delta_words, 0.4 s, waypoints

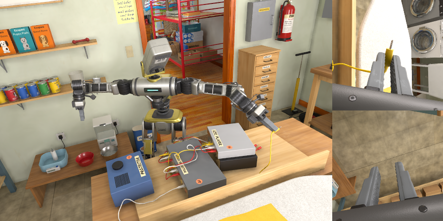R -584 629 1195, -8 99 -15, 27 -12 -96, 24. L 426 583 843, 66 60 -45, 4 -63 -78, 11. Base. Camera 897, -5 47 88, 99 10 0

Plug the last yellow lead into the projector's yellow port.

R right 0 L up 58 near 4 tipnear 9 tipright 6 close 10 B500500500
